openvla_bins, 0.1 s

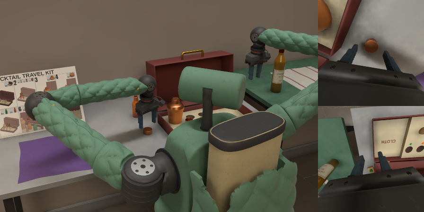R 481 -150 1890, 0 89 45, -84 24 -48, 40. L -56 84 1834, 0 89 45, -71 32 -62, 74. Base. Camera 956, 0 -89 -45

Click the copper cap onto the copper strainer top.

128 128 128 128 128 128 94 128 135 132 127 127 129 173 128 128 128
